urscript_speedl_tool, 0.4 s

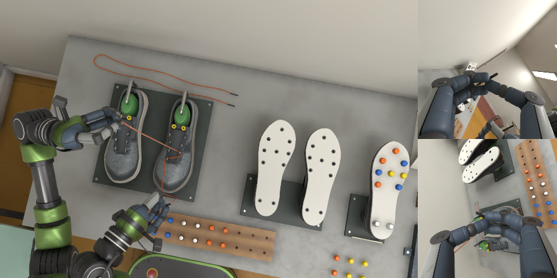R -122 1125 -5, 52 76 39, -28 59 -76, 0, tips 0 -5 128, 12 5 131, -12 4 130. L -199 979 165, 98 -12 16, 1 -78 -62, 0, tips 0 5 128, 12 -5 130, -12 -5 129. Base. Camera 1452, -1 99 13, 100 1 0

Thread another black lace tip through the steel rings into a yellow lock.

speedl(in_tool([0.005, 0.058, 0.147, -0.18, -0.12, -0.04]), a=5) # right
rq_move(255) # right
set_thumb([0.000, 0.000, 0.000]) # right
set_index([0.000, 0.000, 0.000]) # right
set_middle([0.000, 0.000, 0.000]) # right
speedl(in_tool([0.000, 0.000, 0.000, 0.00, 0.00, 0.00]), a=5) # left
rq_move(255) # left
set_thumb([0.000, 0.000, 0.000]) # left
set_index([0.000, 0.000, 0.000]) # left
set_middle([0.000, 0.000, 0.000]) # left
set_base([0.000, 0.000, 0.000])
